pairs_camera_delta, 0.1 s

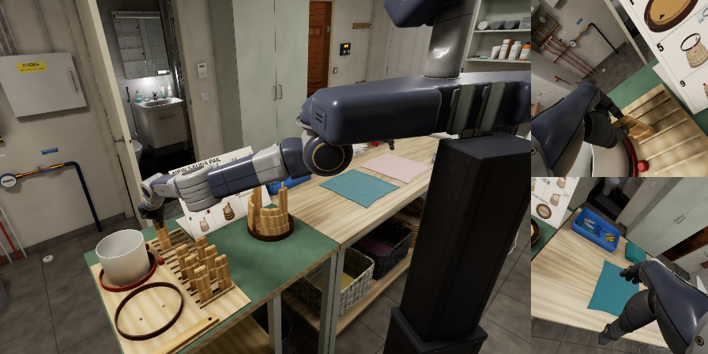R 452 -136 1156, 4 89 45, -49 -37 79, 96, tips 15 -12 123, 21 106 124, 4 106 125, -13 107 122, -28 104 102. L -397 172 1094, 4 89 45, 64 32 -70, 1, tips 15 -34 124, 16 -57 125, 6 -44 69, -10 -40 61, -21 -40 55. Base. Camera 1645, -4 -89 -45

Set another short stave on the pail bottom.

R: position x=+0 y=+0 z=+0 | L: position x=+0 y=-2 z=+0 grip=-1 thumb thumb_x=+1 thumb_y=-9 thumb_z=-3 index index_x=+1 index_y=+9 index_z=-3 middle middle_x=+0 middle_y=+0 middle_z=-2 ring ring_x=+0 ring_y=+0 ring_z=-2 little little_x=+0 little_y=+0 little_z=-2 | base forward=+0 left=+0 turn_left=+0.0
